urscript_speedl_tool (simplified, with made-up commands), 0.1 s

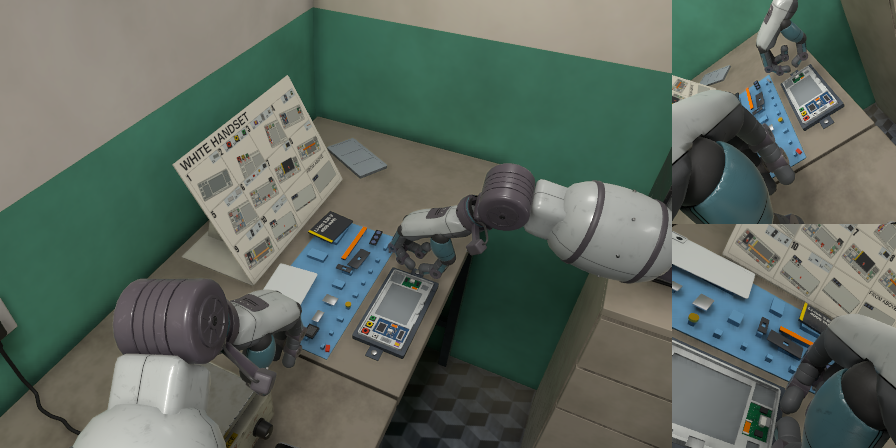R 158 755 730, -4 100 0, -82 -4 57, 0, tips 24 45 133, 27 71 136, 9 54 92. L -84 632 424, 0 100 0, -45 0 -89, 30, tips 21 -33 153, 30 -83 155, 6 -83 154. Base. Camera 786, 0 66 75, 100 0 0

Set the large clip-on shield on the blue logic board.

right: speedl(in_tool([0.000, 0.003, -0.013, 0.00, 0.00, 0.00]), a=5)
right: rq_move(255)
right: set_thumb([-0.001, -0.019, 0.000])
right: set_index([-0.010, 0.019, 0.000])
right: set_middle([0.000, 0.000, 0.000])
left: speedl(in_tool([0.000, 0.000, 0.000, 0.00, 0.00, 0.00]), a=5)
left: rq_move(190)
left: set_thumb([0.000, 0.000, 0.000])
left: set_index([0.000, 0.000, 0.000])
left: set_middle([0.000, 0.000, 0.000])
set_base([0.000, 0.000, 0.00])
